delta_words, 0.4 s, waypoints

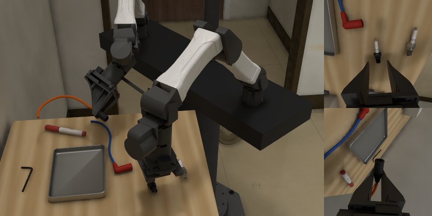R -201 775 1065, -64 49 -60, -16 -84 -52, 18. L -42 836 890, -5 100 0, 94 4 33, 44. Camera 901, -1 58 81, 100 2 0

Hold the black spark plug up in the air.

R right 0 tipaway 0 close 10 L left 1 down 21 away 1 tipnear 1 tipright 1 open 4
